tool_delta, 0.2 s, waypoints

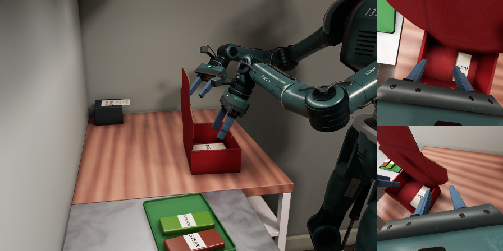R 28 341 1276, -56 59 -58, -72 1 70, 44. L 90 394 1040, -43 90 -5, -14 -1 99, 66. Base. Camera 508, 0 34 94, 100 0 0

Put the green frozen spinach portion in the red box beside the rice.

R500500500 L499447500501500499500 B500500500
